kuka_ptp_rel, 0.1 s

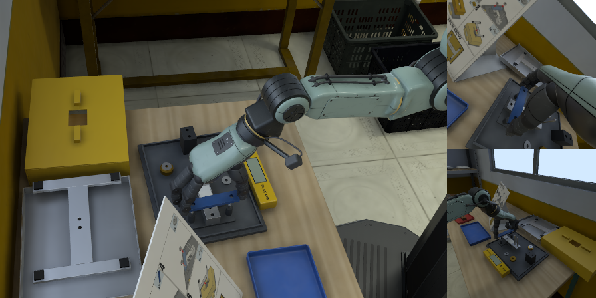R joints -30 3 97 -2 -63 2, 529 275 83, 0 0 -100, 89 46 0, 103, tips 19 -4 149, 31 118 151, 8 118 150, -13 52 68. Torso joints 779. Base. Camera 444 925 951, 8 -67 -74, -98 -20 8

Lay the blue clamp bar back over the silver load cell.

PTP_REL {A1 0.05, A2 -0.02, A3 -0.17, A4 0.04, A5 0.30, A6 0.28}
GRIP(88.4)
